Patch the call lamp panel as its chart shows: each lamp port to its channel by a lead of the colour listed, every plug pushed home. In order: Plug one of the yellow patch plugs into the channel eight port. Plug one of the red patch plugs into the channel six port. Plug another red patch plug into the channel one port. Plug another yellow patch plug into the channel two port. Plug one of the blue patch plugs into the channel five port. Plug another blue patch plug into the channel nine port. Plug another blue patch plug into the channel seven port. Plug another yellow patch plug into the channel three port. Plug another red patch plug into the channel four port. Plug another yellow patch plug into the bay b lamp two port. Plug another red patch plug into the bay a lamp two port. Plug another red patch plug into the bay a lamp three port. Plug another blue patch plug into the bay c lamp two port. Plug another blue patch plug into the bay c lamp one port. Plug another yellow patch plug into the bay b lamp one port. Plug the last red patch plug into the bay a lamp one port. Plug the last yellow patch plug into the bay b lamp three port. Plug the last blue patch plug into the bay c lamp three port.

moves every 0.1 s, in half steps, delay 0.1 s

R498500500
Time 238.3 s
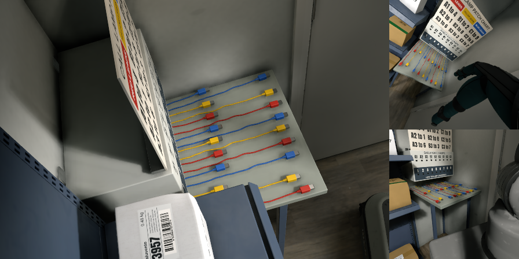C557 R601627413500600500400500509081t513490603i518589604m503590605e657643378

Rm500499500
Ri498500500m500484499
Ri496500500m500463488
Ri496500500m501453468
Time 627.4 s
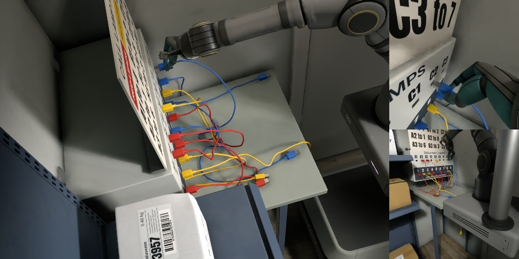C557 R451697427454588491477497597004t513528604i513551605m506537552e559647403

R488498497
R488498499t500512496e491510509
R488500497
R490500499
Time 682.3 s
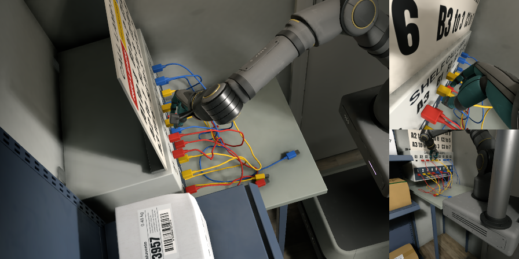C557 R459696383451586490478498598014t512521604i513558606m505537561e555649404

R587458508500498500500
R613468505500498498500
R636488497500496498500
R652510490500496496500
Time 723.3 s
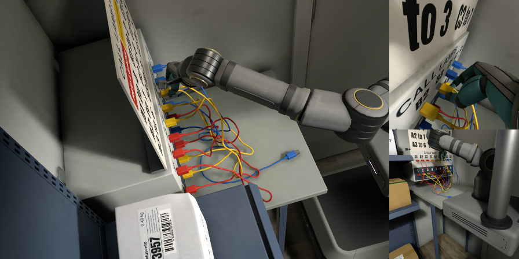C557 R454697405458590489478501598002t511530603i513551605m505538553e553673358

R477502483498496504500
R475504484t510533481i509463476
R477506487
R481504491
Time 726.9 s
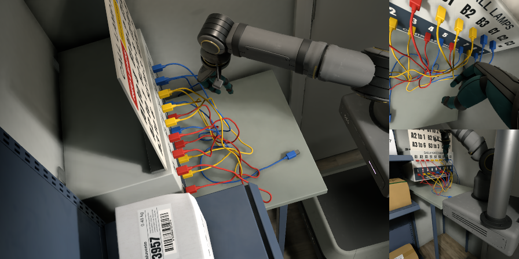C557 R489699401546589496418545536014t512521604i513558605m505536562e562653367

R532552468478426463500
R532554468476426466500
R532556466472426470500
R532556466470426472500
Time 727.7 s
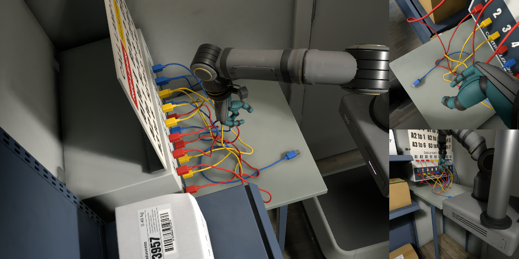C557 R500716391567571523441570459014t512521604i513558605m505536562e557655371

R536554468457430483500e481526491
R536552470453430485500e483528489
R536552470451432487500e485526491
R536550470447434489500e484526493
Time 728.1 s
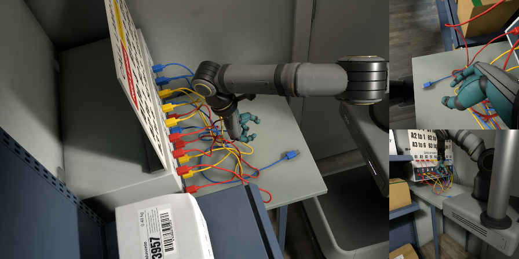C557 R505724386563570533470561426014t512521604i513558605m505536562e554660369

R536552472445436492500e483528491
R536552476443438494500e484526495
R537556482441440494500e482530495
R540560491442444496500e484532495
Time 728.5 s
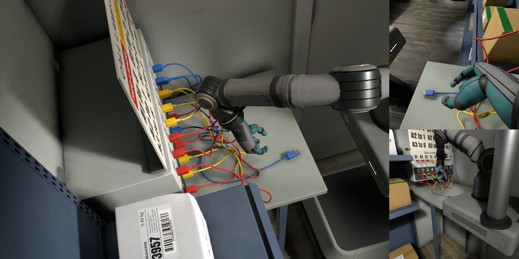C557 R511733381555577533503537407014t512521604i513558605m505536562e552664367

R540566501444450498500e480532501
R541568509454460501500e482532499
R539568513466472500500e485538491
R533556514480484501500e491534487
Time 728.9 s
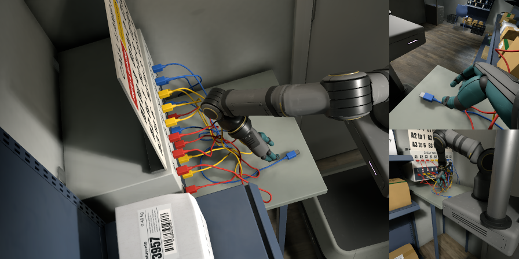C557 R517743380548585523530508405014t512521604i513558605m505536562e549669367

R525542510490492501500
R514526507
hold
hold
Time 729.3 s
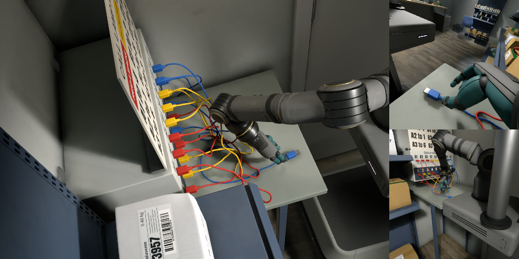C557 R521751382546587519537500407014t512521604i513558605m505536562e548673366

R500500502
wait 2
R504508504
R510520505
R519532509
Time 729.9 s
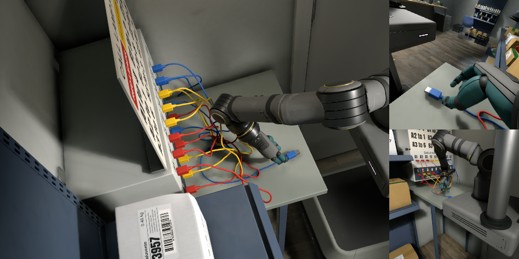C557 R522751382546587519537500407014t512521604i513558605m505536562e548673365

R521540511t500503500i500497500
R521538511t500505500i500495500
R517532509i500495500
R510520505t500504500i500495500
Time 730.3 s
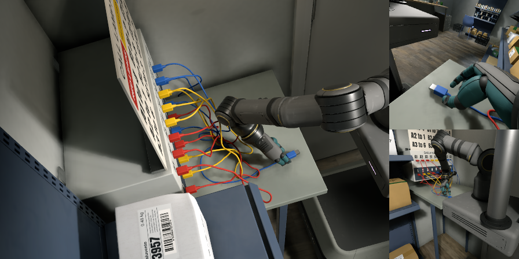C557 R525757383546587519537500407011t512523604i513556605m505536562e547675365

Rt500504500i500495500
Rt500504500i500495500
Rt500502499i500497499
Rt501507498i501492497m500500498
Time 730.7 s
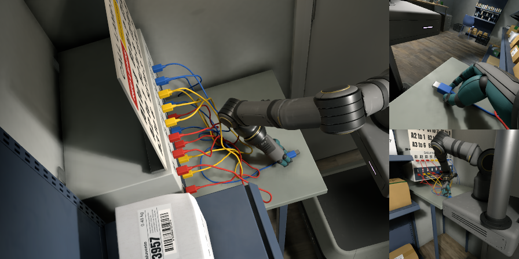C557 R526759384546587519537500407005t513526605i513552606m505536563e547676365

Rt501512496i502488495m500500497
Rt501513496i502487496
Rt501514496i502488496m500500497
R502498500m500500497
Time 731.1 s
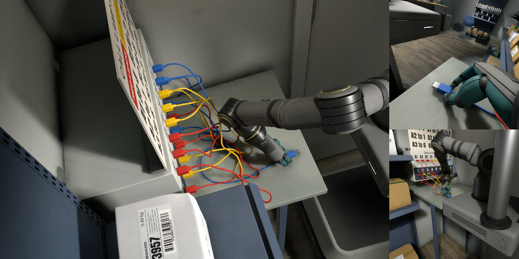C557 R526760384546587519537500407004t513527604i513550605m506536560e547676365

R500492500
R500484502500502500500m500500497
R497474510508506499500
R493468522516512499500t502511496i502489496m500500497
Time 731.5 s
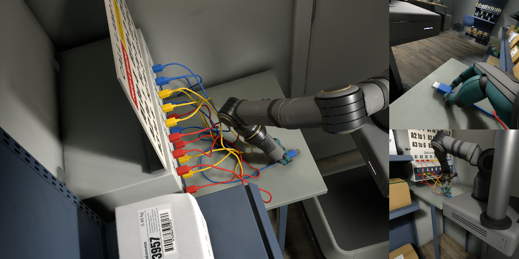C557 R526758384546587519537500407004t512527604i513550605m506537556e547676365

R488466539530524500500t501507498i501493498
R482470555540534499500t501505498i501495498m500501498
R478474570550544501500
R473478578554552502500m500501500
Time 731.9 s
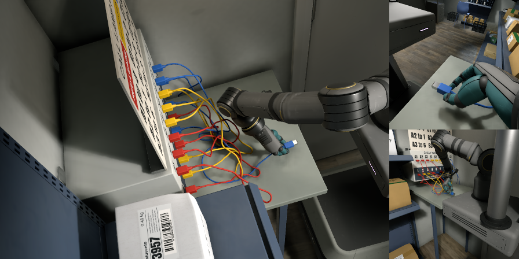C557 R524753390549583526525515404005t513527604i513551605m506537554e548674365

R471480582556556504500m500500501
R467480582557560506500
R463478583555562508500
R461476581553564511500
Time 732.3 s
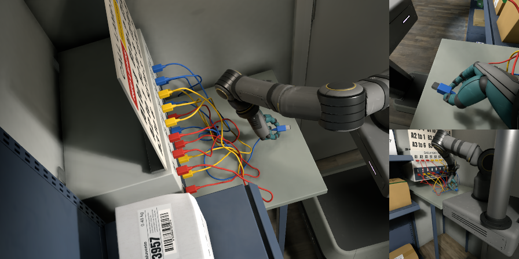C557 R520750403557575534495544410005t513527604i513551605m506537554e547674365

R459474579549564513500
R459472579547566515500
R457466575545568517500
R456462569541568519500
